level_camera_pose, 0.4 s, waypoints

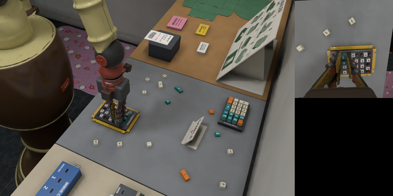R -105 728 576, -1 100 0, -90 -1 44, 14. Base. Camera 779, 0 74 67, 100 0 0
R474682394499600500410499544014 B500500500

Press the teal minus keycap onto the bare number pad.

R474682394499600500410499543029
